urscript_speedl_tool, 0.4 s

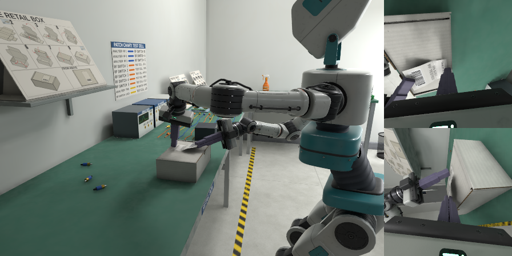R 25 357 1053, -86 17 -48, 23 97 -7, 0. L -78 365 1090, -11 92 39, -96 -20 20, 0. Base. Camera 461, 0 26 96, 100 1 0

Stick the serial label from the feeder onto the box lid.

speedl(in_tool([-0.002, 0.001, 0.000, 0.00, 0.00, 0.00]), a=5) # right
rq_move(224) # right
speedl(in_tool([0.000, 0.000, 0.000, 0.00, 0.00, 0.00]), a=5) # left
rq_move(255) # left
set_base([0.000, 0.000, 0.000])
